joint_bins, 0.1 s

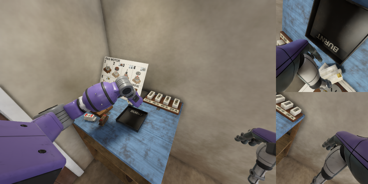R joints 90 55 -50 141 -127 102 -111, 434 -162 983, 0 0 -100, 100 0 0, 96, tips 15 -12 123, 21 106 124, 4 106 125, -13 107 122. L joints 65 53 -33 109 46 -79 -70, 565 322 885, 57 57 -59, -14 78 61, 36, tips 15 -12 125, 15 -83 125, 6 -44 74, -10 -40 66. Torso joints 389. Base. Head 31 35. Camera 175 46 1287, 70 43 -57, 52 -85 0

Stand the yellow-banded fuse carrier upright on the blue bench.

128 128 128 128 128 128 128 255 128 128 128 128 128 128 128 128 128 128 128 128 129 125 125 122 121 129 128 97 128 128 128 128 128 128 128 128 128 128 128 128 128 128 128 128 128 128
